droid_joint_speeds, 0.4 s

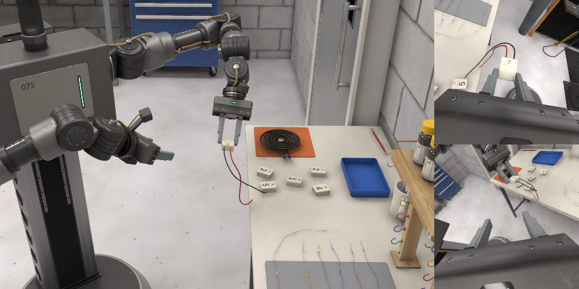R joints 87 10 -68 93 -58 21 -97, 455 140 258, -28 79 -55, 96 25 -14, 67. L joints 75 96 -68 133 -47 10 -81, 420 384 181, 51 -53 -68, -62 -78 14, 35. Torso joints 708. Camera 1443 -380 952, -69 49 -52, 58 82 0

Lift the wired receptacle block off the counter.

[0.05, -0.26, -0.19, -0.38, 0.02, 0.19, -0.36, 0.44, -0.05, -0.27, 0.03, 0.01, 0.01, 0.24, -0.38, 0.77, 0.000]
